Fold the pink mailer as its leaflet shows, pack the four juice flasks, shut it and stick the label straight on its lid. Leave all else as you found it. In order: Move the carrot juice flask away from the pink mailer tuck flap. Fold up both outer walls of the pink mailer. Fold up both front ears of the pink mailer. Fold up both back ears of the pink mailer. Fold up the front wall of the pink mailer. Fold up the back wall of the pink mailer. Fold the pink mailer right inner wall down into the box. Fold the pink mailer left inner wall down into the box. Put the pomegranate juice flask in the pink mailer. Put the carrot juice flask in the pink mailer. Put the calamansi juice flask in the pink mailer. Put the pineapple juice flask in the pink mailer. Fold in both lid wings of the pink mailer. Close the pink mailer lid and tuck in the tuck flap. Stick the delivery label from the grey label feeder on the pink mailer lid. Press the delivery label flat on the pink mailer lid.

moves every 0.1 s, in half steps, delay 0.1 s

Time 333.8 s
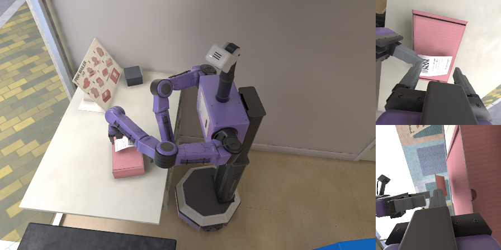C553 R440817457403506524507600501000e481746492 L429807452500600500402500482080e491745395

hold
R501500502
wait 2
R500500500
L500502500
R500506500 L494510502
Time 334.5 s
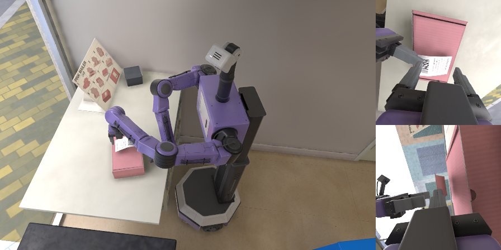C553 R440817457403506524507600501000e481746492 L429807452500600500402500482080e491745395

R500514503 L487522506
R501528504502498499500e493526504 L475542510500498500500
R504536505e489538506 L466558512500498500460
R505538503e493536504 L466568515500498500460
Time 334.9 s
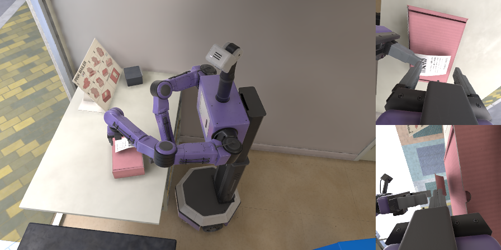C553 R441820457403506524507600502000e480748492 L426812453500600500402500482080e490747398

R505532503e497530500 L474570519500498500460
R504524502 L484566518500500500460
R503516500 L494560515
R500508500 L498546510
